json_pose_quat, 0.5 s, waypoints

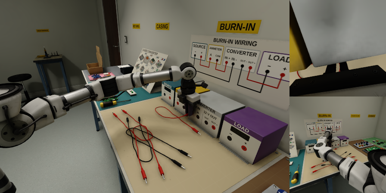R 902 -182 54, 15 -5 -99, -25 -97 1, 11. Base. Camera 307 -539 466, 58 69 -43, 76 -65 -2
{"arm": {"position": [0.902, -0.182, 0.054], "rotation": [0.016, 0.989, -0.127, 0.077], "gripper": 0.011}, "base": [0.000, 0.000, 0.000]}

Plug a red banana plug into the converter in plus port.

{"arm": {"position": [0.911, -0.184, 0.054], "rotation": [0.016, 0.988, -0.125, 0.087], "gripper": 0.000}}
